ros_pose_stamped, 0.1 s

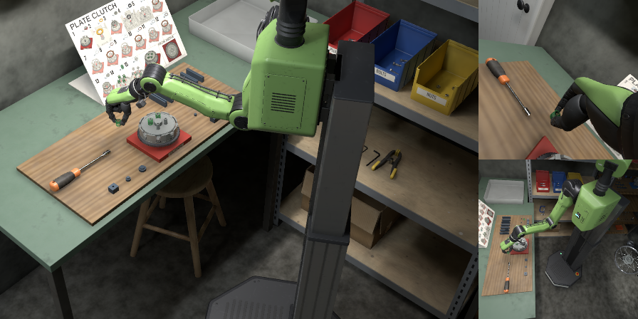R 562 -217 974, 9 -2 -100, 98 -16 9, 3, tips 15 34 125, 15 61 126, 7 45 64, -10 42 58. Base. Camera -7 1292 2317, 9 -72 -69, -99 -16 4
pose: {position: {x: 0.5616, y: -0.2174, z: 0.9740}, orientation: {x: 0.760, y: 0.648, z: 0.026, w: 0.038}}
gripper: {position: 0.0034}
thumb: {thumb_x: 0.0150, thumb_y: 0.0344, thumb_z: 0.1248}
index: {index_x: 0.0154, index_y: 0.0607, index_z: 0.1257}
middle: {middle_x: 0.0069, middle_y: 0.0447, middle_z: 0.0643}
ring: {ring_x: -0.0104, ring_y: 0.0417, ring_z: 0.0578}
base: {forward: 0.0000, left: 0.0000, turn_left: 0.000}

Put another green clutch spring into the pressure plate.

pose: {position: {x: 0.5615, y: -0.2175, z: 0.9741}, orientation: {x: 0.759, y: 0.649, z: 0.027, w: 0.037}}
gripper: {position: 0.0006}
thumb: {thumb_x: 0.0153, thumb_y: 0.0426, thumb_z: 0.1226}
index: {index_x: 0.0165, index_y: 0.0525, index_z: 0.1234}
middle: {middle_x: 0.0068, middle_y: 0.0447, middle_z: 0.0642}
ring: {ring_x: -0.0104, ring_y: 0.0409, ring_z: 0.0584}
base: {forward: 0.0000, left: 0.0000, turn_left: -0.092}
